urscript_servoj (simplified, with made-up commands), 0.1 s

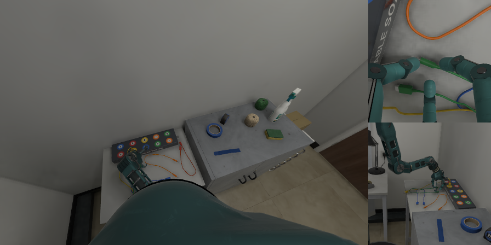R joints -33 8 87 -23 -58 -144, 453 196 35, 5 0 -100, -100 -6 -5, 33, tips 0 -25 152, 21 12 152, -22 13 152. Torso joints 772. Base. Camera 103 -17 860, 59 -14 -79, -23 -97 0
servoj([-0.5811, 0.1475, 1.5110, -0.4080, -1.0209, -2.5192])
rq_move(198)
set_thumb([0.000, -0.025, 0.152])
set_index([0.021, 0.012, 0.152])
set_middle([-0.022, 0.013, 0.152])
set_torso([0.772])
set_base([0.000, 0.000, 0.0000])

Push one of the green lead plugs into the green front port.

servoj([-0.5609, 0.1382, 1.5075, -0.3313, -0.9673, -2.6425])
set_thumb([0.000, -0.026, 0.152])
set_middle([-0.022, 0.012, 0.152])
set_base([0.000, 0.000, 0.0003])
